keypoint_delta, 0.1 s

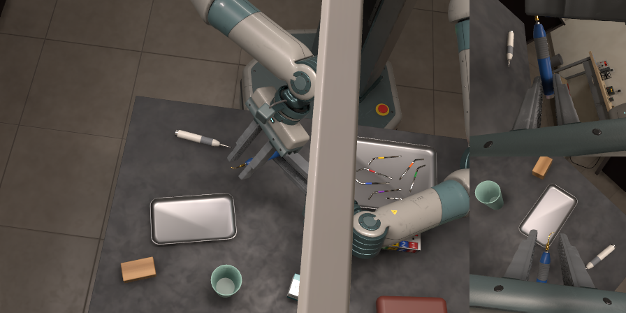R 64 1130 495, -44 86 -26, -51 0 86, 34. L 151 1172 541, -56 29 77, 10 -91 41, 17. Camera 1326, 4 91 41, 100 -5 0

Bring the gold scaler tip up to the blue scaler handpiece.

R495497506517502494522512496 L503502494506534492506502501
